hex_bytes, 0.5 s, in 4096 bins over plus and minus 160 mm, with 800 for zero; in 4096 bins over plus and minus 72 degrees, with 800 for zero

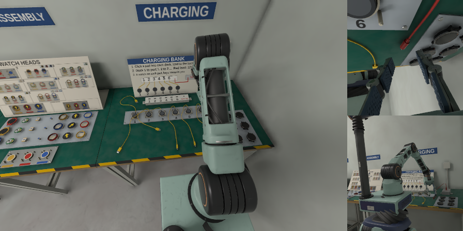R 254 600 449, 41 65 -64, 84 0 54, 48. Base. Camera 650, 0 79 61, 100 0 0

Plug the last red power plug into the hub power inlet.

7FD86A8089B080B96DA7C800800800
